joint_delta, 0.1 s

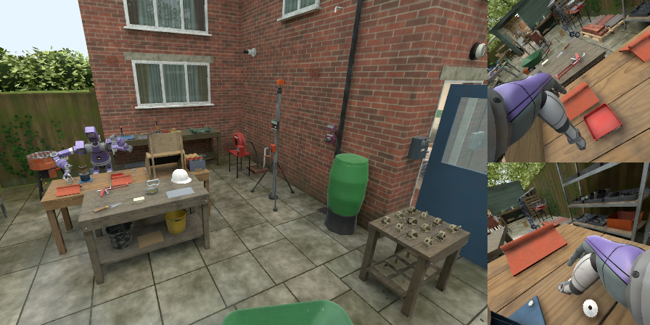R joints 80 79 -78 120 1 -44 151, 547 -303 813, 57 50 -65, 66 -75 0, 26, tips 15 18 125, 15 75 125, 7 43 70, -10 40 63. L joints 110 52 -32 114 69 -114 42, 499 253 1099, 0 0 -100, -100 0 0, 72, tips 15 12 123, 15 -106 124, 6 -44 74, -10 -40 66. Torso joints 335. Base. Camera 4045 544 2097, -85 40 -34, 42 91 1

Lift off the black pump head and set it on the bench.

R576495518545679381342509t500492500i500509500m499500503r500500503 Lt500500500i500500500m500500500r500500500 B500500500
